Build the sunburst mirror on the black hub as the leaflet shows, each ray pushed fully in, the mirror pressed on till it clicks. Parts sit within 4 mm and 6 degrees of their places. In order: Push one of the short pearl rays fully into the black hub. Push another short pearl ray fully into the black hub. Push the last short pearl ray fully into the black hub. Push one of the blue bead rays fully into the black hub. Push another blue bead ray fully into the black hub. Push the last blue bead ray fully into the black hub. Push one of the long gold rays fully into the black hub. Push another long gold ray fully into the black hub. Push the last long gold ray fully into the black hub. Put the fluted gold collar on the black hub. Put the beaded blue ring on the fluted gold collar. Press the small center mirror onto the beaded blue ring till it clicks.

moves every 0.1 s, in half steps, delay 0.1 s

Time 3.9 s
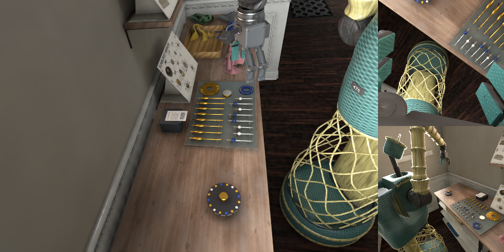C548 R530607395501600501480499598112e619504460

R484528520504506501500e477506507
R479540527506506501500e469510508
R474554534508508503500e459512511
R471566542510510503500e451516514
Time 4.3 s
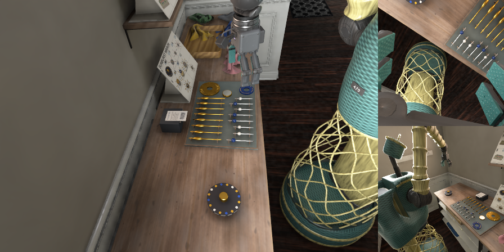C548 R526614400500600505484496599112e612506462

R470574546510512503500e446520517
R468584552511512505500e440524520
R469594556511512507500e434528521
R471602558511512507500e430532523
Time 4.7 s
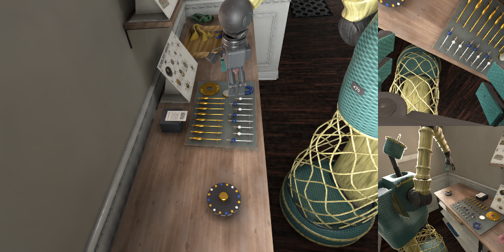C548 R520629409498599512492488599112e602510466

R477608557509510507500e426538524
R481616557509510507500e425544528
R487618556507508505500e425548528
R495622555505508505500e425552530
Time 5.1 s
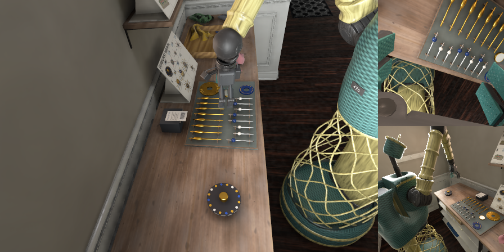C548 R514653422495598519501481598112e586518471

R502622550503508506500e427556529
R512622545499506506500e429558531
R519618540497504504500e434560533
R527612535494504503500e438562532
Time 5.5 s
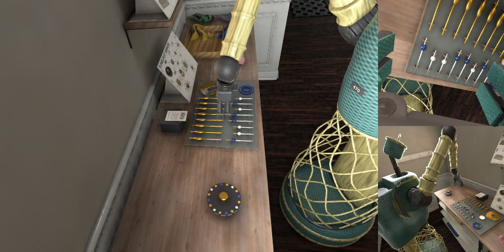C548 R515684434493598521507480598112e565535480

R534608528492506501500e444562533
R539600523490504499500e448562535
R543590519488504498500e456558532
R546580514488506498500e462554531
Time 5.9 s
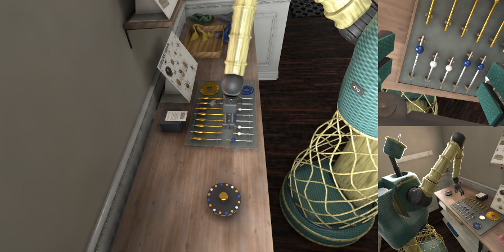C548 R523708440494599514511486598112e553548487

R548572510487504496500e466554531
R545562506487504496500e470548530
R543550505489504495500e477540525
R537540503491504495500e482534520
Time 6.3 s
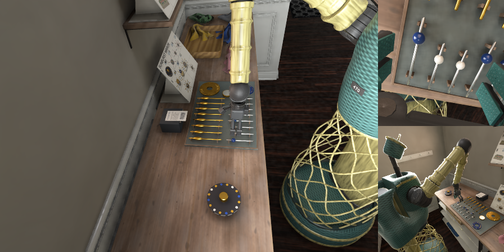C548 R533723442498600505514495599112e546559493

R529528502494502497500e488526516
R520518501496502497500
R510510501
hold
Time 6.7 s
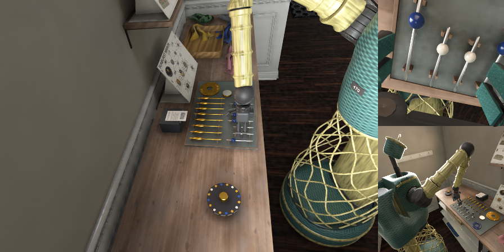C548 R539729443500600501516499599112e544563495

hold
hold
hold
R500498500500500500460
R502498498500500500460
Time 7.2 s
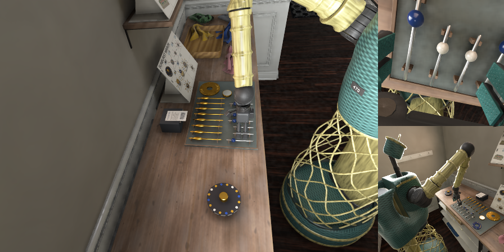C548 R539729443501600501516499599112e544563495

R502500498500500500460
R500500500500500500460
R500500500500500500460
R500500500500500500474
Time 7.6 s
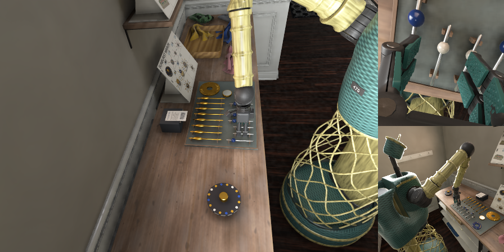C548 R539729443501600501516499599058e544563495

hold
hold
hold
R500506500
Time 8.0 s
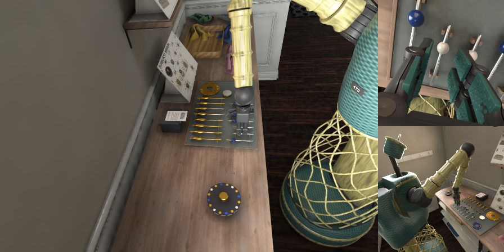C548 R539729443501600501516499599032e544563495

R500516500
R500528500e486522488
R500534500e482528488
R500528500
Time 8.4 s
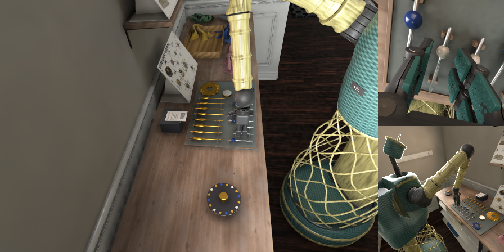C548 R539734443501600501516499599032e542568493

R500516500
hold
hold
R500500500500498500468
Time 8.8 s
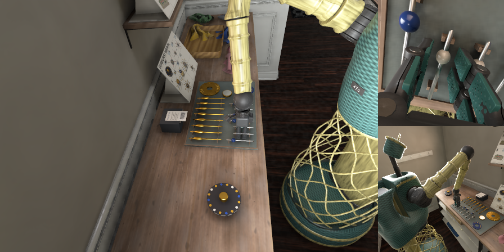C548 R539736443501600501516499599032e541569492

hold
hold
hold
hold
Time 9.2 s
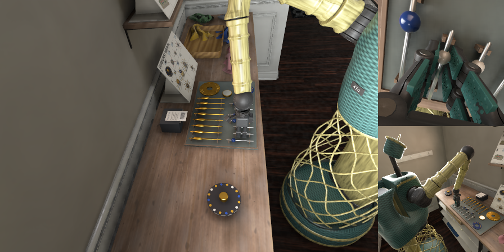C548 R539737443501600501515499599015e541569492

hold
R500490500
R500476500
R502452498
R501432494e532454532
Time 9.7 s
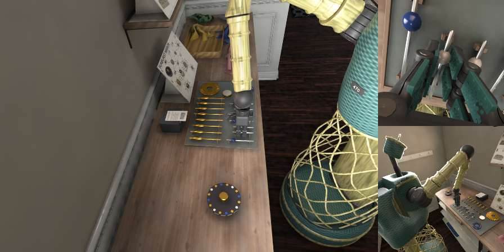C548 R538731443501600501515499599015e543565494

R495430478500494500500e528460531
R486442457500486500500e516478516
R474466425500474498500e496504484
R466488395500464498500e477530459
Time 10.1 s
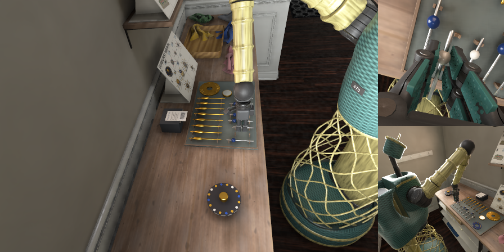C548 R535719433501600501504499600015e547559496

R462498380500460500500e468540442
R460500374498458500500e468544438
R459500370498456500500e469550433
R457500372498456500500e473552433
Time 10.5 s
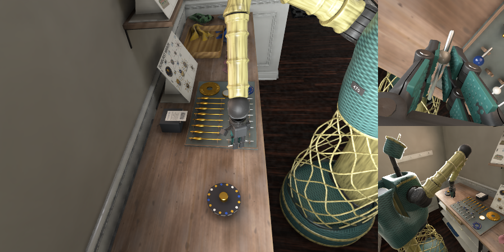C548 R528718410501600501476499597015e541567486

R457500372498456500500e475554431
R459500372498456502500e479556428
R459502372498456502500e482558424
R460502376498458500500e486558423
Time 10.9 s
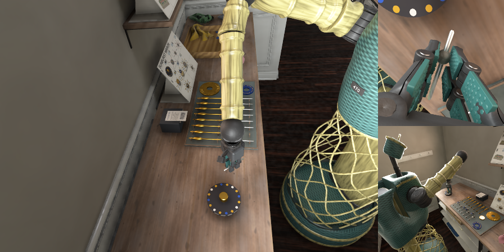C548 R518718381501600502445499583015e536579471

R464500394498464502500e491550433
R473500413498470502500
R483500446498482502500
R491500475498492502500
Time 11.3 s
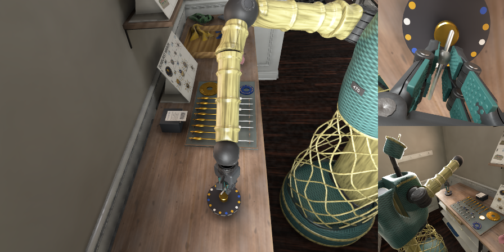C548 R511718359502600502426500567015e534591455

hold
hold
R500500500500500500500
R500500500
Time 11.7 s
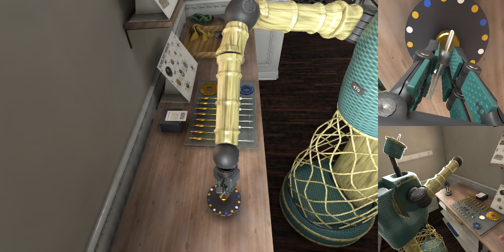C548 R511718358501600501424500565015e534592453

R500500500
R496500497
R488500487
R470502468
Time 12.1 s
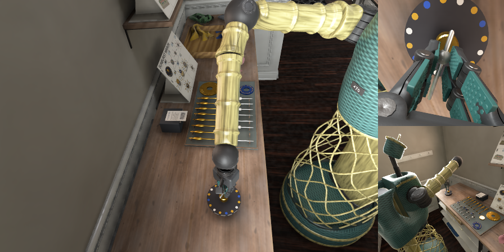C548 R509718357501600501424500565015e534593452

R451506446e499544458
R432508424e502560439
R420512413e508572422
R423518415e513580416
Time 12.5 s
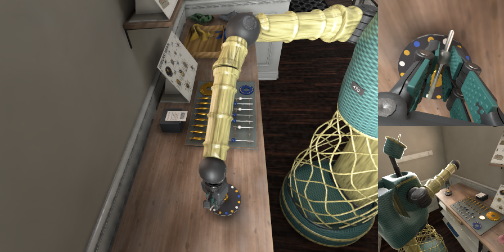C548 R495720341502600502424500565015e534606439

R430528424e520584417
R451542446
R472552467
R489550489
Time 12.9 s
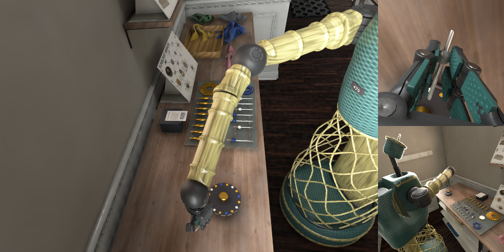C548 R484729329502600502424500565015e538623423

R502540504
R505524507
R505510505
hold
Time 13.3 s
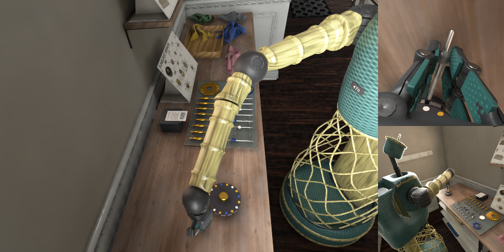C548 R484735330501600501424500565015e538626423

R502500502
hold
hold
hold
R502500504
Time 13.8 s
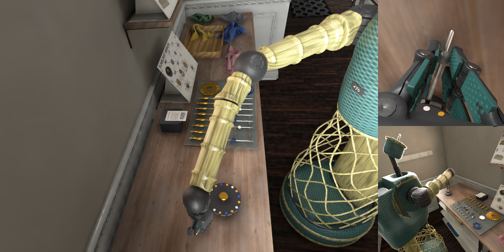C548 R484735330501600501424500565015e538626423

R507500507
R507498509
R507498507
R504500503
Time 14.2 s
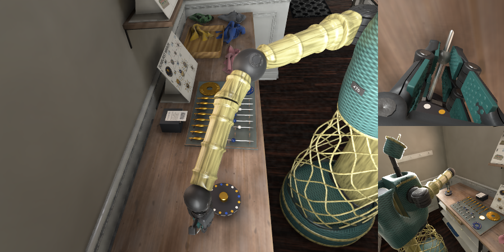C548 R486735332501600501424500565015e537624425

hold
hold
hold
R502500504
R505500505
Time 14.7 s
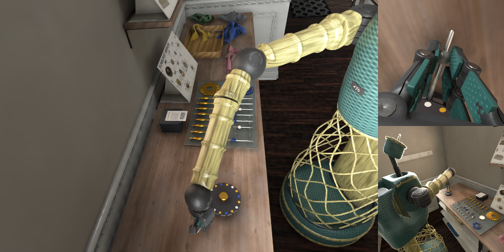C548 R486735332501600501424500565015e537624426

R512498513e492492517
R517498520e489486528
R519498522
R519498520
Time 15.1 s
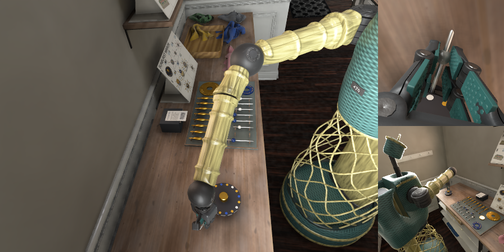C548 R489735336500600501424500565015e535620430

R514500514
R507500507
R502500502
R500500500
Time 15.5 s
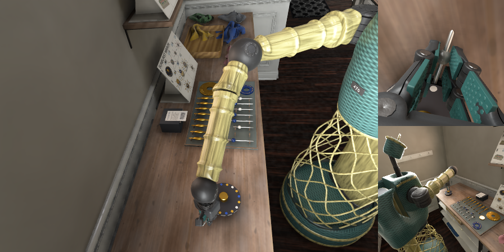C548 R491735337501600501424500565015e535618432

hold
hold
R500500500500500500514
hold
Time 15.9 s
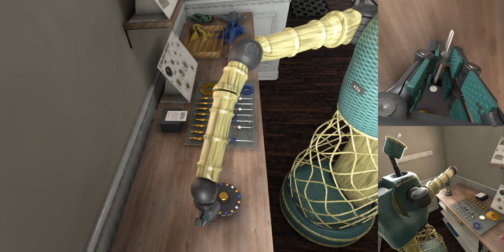C548 R491735337501600501424500565018e535619432

hold
hold
R500494500
R500484500
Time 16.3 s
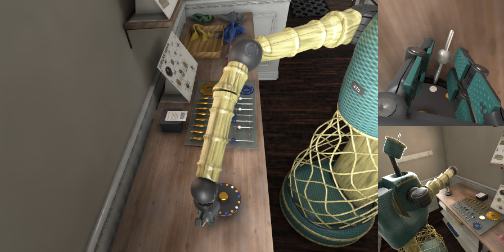C548 R491735337501600501424500565030e535619432

R502466502
R502444504
R508442519500506500500e496452529
R519458542500512500500e492448545
